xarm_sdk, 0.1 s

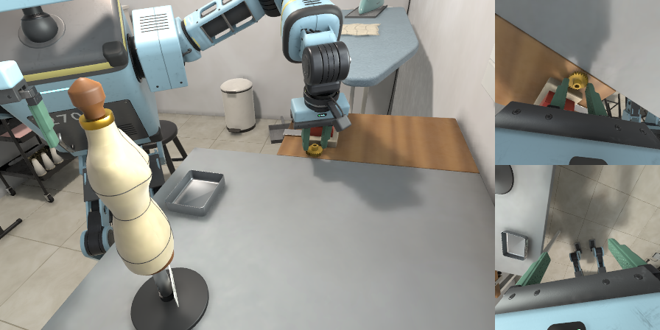R 499 5 192, 0 0 -100, 0 -100 0, 110. L 416 553 26, -26 4 -96, -16 -99 0, 32. Base. Camera 1003 292 410, -82 14 -56, 23 97 -10
right.set_servo_cartesian([498.5, 4.7, 191.9, 180.0, 0.0, 0.0])
right.set_gripper_position(850)
left.set_servo_cartesian([416.1, 553.0, 26.3, -180.0, 15.4, -9.2])
left.set_gripper_position(249)
base.move(0.0, 0.0, 0.0)

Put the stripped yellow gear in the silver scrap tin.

left.set_servo_cartesian([416.1, 553.1, 26.5, -180.0, 15.4, -9.2])
left.set_gripper_position(79)
base.move(0.1, 0.0, 0.0)
